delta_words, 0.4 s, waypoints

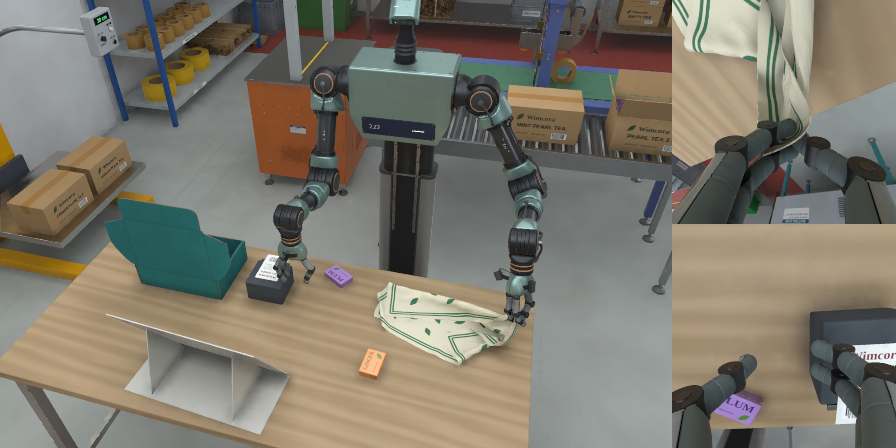R -171 1193 1251, 0 100 0, -96 0 29, 50, tips 0 -34 146, 12 33 147, -12 33 147. L 459 1184 1043, 1 94 -35, 81 20 55, 0, tips 0 15 144, 12 3 146, -12 7 144. Base. Camera 1297, -2 62 78, 100 4 0

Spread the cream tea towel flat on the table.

R right 0 tipaway 0 open 1t500500500i500500500m500500500 L left 27 near 6t500495498i500505496m500502499 B488522500
